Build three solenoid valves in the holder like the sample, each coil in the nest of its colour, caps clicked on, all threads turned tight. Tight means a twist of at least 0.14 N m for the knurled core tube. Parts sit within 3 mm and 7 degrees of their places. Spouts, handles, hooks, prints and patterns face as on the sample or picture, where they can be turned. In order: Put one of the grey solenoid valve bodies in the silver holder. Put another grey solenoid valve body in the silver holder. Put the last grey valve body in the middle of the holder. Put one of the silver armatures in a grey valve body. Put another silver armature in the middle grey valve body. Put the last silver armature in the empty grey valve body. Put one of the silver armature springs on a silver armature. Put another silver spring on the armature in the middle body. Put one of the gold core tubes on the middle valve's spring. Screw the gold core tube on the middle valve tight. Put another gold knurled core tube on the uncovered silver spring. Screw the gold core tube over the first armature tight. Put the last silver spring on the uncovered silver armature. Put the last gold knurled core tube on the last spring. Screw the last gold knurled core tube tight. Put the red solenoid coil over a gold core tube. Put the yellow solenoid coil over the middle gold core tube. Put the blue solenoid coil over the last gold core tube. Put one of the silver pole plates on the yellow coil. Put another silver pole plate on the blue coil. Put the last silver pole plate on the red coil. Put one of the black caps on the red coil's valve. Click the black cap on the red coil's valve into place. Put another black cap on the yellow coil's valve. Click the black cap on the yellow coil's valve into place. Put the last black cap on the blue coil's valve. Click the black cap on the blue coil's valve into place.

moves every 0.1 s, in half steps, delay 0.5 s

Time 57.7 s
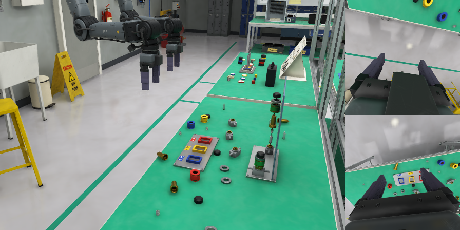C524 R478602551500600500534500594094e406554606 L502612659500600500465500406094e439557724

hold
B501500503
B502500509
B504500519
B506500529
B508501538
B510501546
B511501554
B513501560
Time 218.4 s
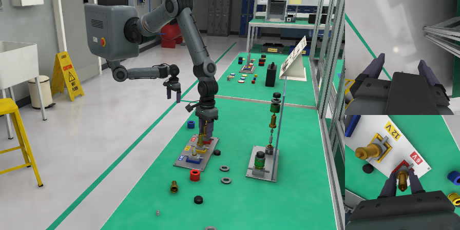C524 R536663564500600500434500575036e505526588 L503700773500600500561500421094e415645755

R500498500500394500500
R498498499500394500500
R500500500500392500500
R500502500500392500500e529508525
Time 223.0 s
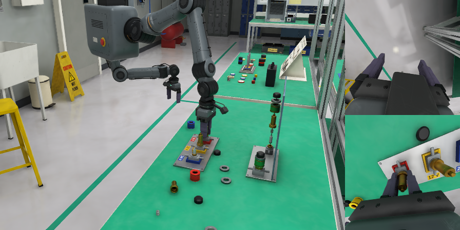C524 R536663564500600500440500420027e520527599 L503700773500600500561500421094e415645755

R500500500500606500500
R500500500500608500500
R500500500500608500500e480502483
R502500501500606500500
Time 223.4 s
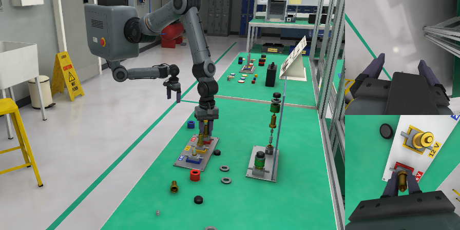C524 R536663564500600500401500489027e514526594 L503700773500600500561500421094e415645755

R500500500500606500500
R500500500500608500500
R501500498500604500500
R501500498500588500500
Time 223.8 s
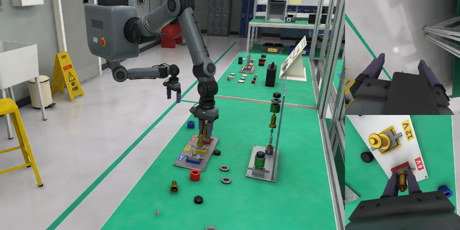C524 R536663564500600500424500565027e508526590 L503700773500600500561500421094e415645755

R500500500500568500510
R500500500500538500509
R500500500500514500500
hold
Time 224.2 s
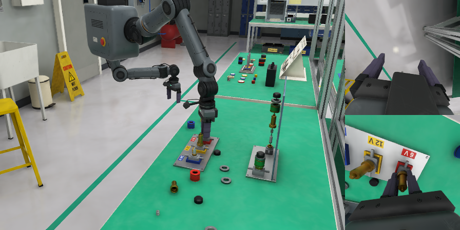C524 R536663564500600500494500600027e503527585 L503700773500600500561500421094e415645755

hold
hold
R502500501500494500500
R502500501500472500500
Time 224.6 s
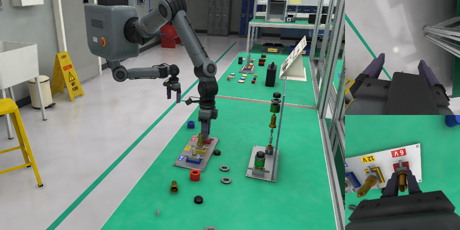C524 R536663564500600500535500594027e499529583 L503700773500600500561500421094e415645755

R500500500500446500500
R498500499500420500500
R500500500500400500500
R500500500500394500500
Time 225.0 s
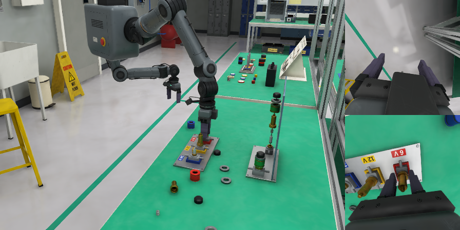C524 R536663563500600500535500594036e499529583 L503700773500600500561500421094e415645755

R500500500501394498500e529492522
R500500500501394498500
R500500500500394500500
R500500500500392500500
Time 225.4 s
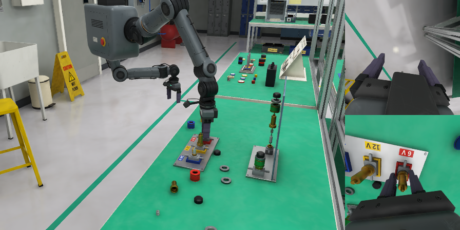C524 R536663563500600500488500599036e501528585 L503700773500600500561500421094e415645755

R502500501500392500500
R500498500500394500500
R500498500500394500500
R500500500500392500500
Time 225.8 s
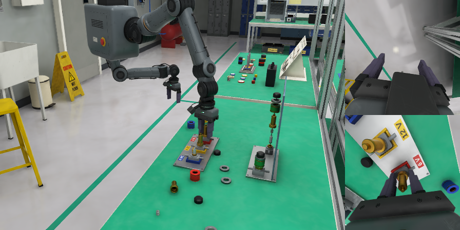C524 R536663563500600500420500560036e507526589 L503700773500600500561500421094e415645755

R500500500500392500500
R500500500501394498500e529506525
R500500500501394498500
R500500500500394500500
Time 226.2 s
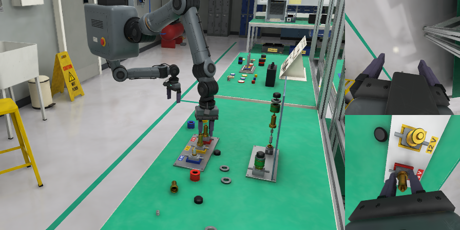C524 R536663564500600500402500482036e513526594 L503700773500600500561500421094e415645755

R500500500500394500500
R500500500500392500500
R500500500500392500500
R501500498500394500500
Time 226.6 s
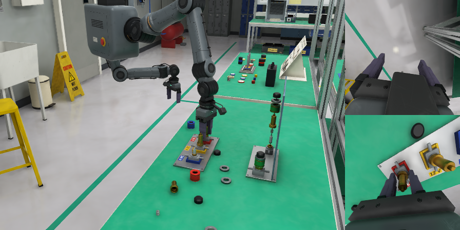C524 R536663563500600500445500416036e519527598 L503700773500600500561500421094e415645755

R501500498501394498500
R500500500501392498500e525516525
R499500502500392500500
R500500500500394500500
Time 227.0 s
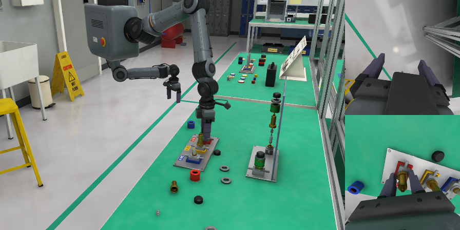C524 R536663564500600500524500403036e524529603 L503700773500600500561500421094e415645755

R500500500500396500500
R498500499500410500500
R500500500500432500500
R502500501500462500500
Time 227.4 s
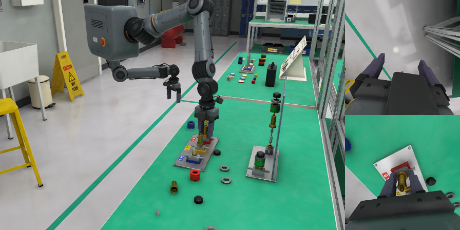C524 R536663563500600500587500451036e529532608 L503700773500600500561500421094e415645755

R500500500
hold
R500500500500502500464
hold
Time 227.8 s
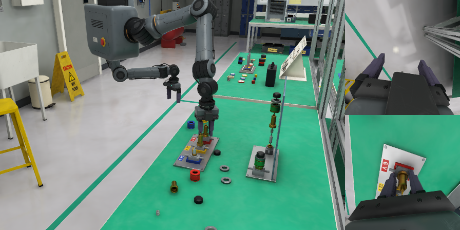C524 R536663563500600500598500521036e534535612 L503700773500600500561500421094e415645755

R500500500500500500500
hold
hold
hold
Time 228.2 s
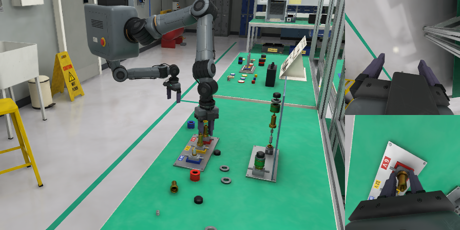C524 R536663564500600500595500531036e534536613 L503700773500600500561500421094e415645755

hold
hold
R500500500500528500500
R500500500500558500500e492492490
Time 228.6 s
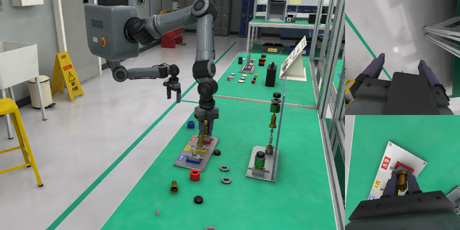C524 R536663564500600500595500531027e534536613 L503700773500600500561500421094e415645755

R500500500500582500500
R500500500500598500500
R500500500500606500500
R500500500500608500500
R500500500500608500500e479488480
R500500500500606500500
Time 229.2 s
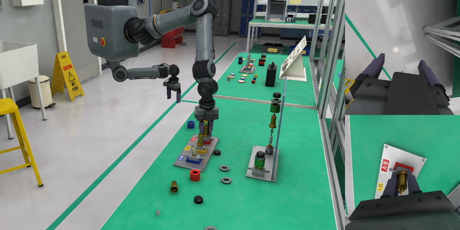C524 R536663564500600500600500510027e534535612 L503700773500600500561500421094e415645755

R500500500500608500500
R500500500498608499500
R500500500498608499500
R500500500500608500500
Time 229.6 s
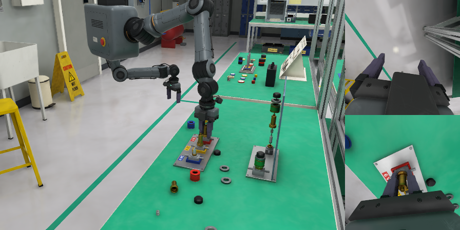C524 R536663564500600500578500437027e529531607 L503700773500600500561500421094e415645755

R500500500500608500500
R500500500500608500500e479496480
R500500500500606500500
R500500500500606500500
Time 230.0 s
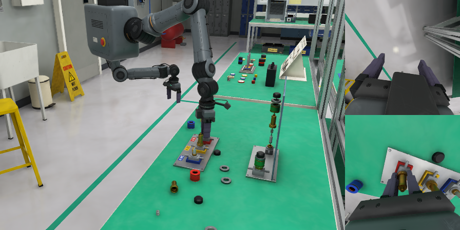C524 R536663564500600500507500400027e524528603 L503700773500600500561500421094e415645755

R500500500500608500500
R500500500500608500500
R500500500500608500500
R500500500500608500500
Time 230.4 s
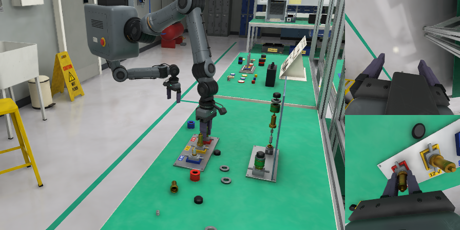C524 R536663564500600500431500427027e518527598 L503700773500600500561500421094e415645755

R501500498500608500500e480502483
R501500498500608500500
R501500498500608500500
R500500500500608500500
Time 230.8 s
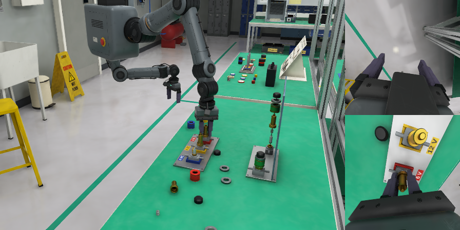C524 R536664564500600500400500500027e512526593 L503700773500600500561500421094e415645755

R500500500500606500500
R500500500500602500500
R500500500500586500500
R500500500500564500500
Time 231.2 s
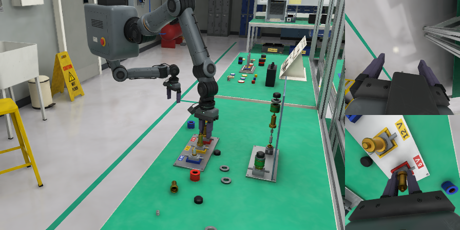C524 R536664564500600500432500573027e507527589 L503700773500600500561500421094e415645755

R500500500500538500500
R500500500500518500500
R500500500500508500500
hold
